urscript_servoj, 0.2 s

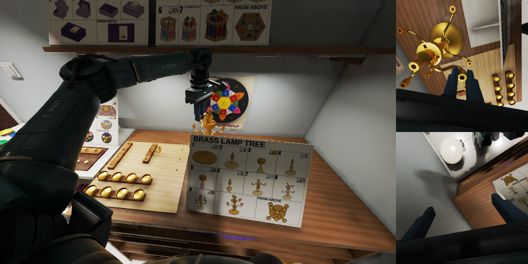R joints 157 70 -125 100 -64 116 -151, 349 -400 416, -1 0 -100, 0 100 0, 110. L joints 111 37 -102 75 -75 95 -63, 544 234 295, 0 1 -100, -98 19 0, 15. Torso joints 409. Base. Head 25 35. Camera 109 37 554, 74 35 -57, 42 -91 0
servoj([2.7363, 1.2229, -2.1818, 1.7487, -1.1167, 2.0161, -2.6316]) # right
rq_move(0) # right
servoj([1.9310, 0.6429, -1.7782, 1.3150, -1.3040, 1.6556, -1.1040]) # left
rq_move(220) # left
set_torso([0.409])
set_base([0.000, 0.000, 0.0000])
set_head([0.4365, 0.6122])

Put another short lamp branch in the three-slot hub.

servoj([1.9198, 0.6492, -1.7776, 1.3257, -1.3082, 1.6387, -1.1001]) # left
rq_move(255) # left
set_base([0.000, 0.000, -0.0003])
set_head([0.4345, 0.6117])
